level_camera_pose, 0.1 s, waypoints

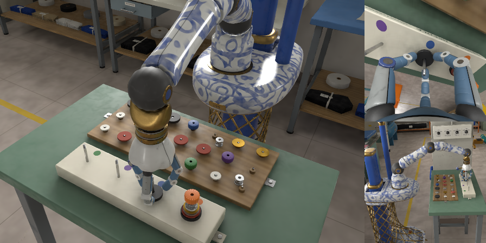R -49 561 484, -1 100 0, 77 0 -63, 39, tips 0 -28 147, 24 14 146, -24 14 146. Base. Camera 1498, 1 62 79, 100 -2 0
R488640371499600500577500437039t500500500i500500500m500500500 B500500500

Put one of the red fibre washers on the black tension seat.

R488640371499600500578501438045t500497500i504502500m497502501
